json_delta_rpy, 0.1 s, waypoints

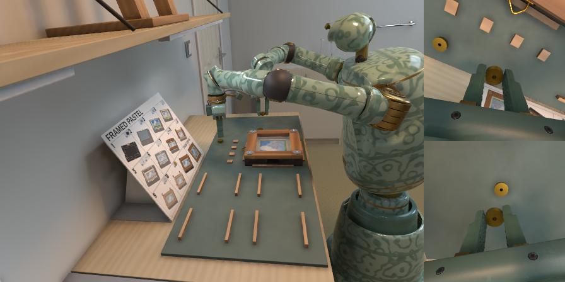R 483 -144 92, 2 1 -100, 96 29 2, 24. L 634 90 95, 0 1 -100, -24 97 1, 24. Base. Camera 414 1149 531, 22 -89 -40, -98 -19 -10

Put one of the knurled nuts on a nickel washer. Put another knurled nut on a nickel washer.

{"right": {"position": {"x": -18.7, "y": 32.7, "z": 0.9}, "rotation": {"roll": 0.0, "pitch": -0.2, "yaw": 30.0}, "grip": 0.14}, "left": {"position": {"x": -43.9, "y": 68.2, "z": 0.0}, "rotation": {"roll": -0.2, "pitch": 0.3, "yaw": 24.3}, "grip": 0.14}, "base": {"forward": 0.0, "left": 1.0, "turn_left": 0.0}}
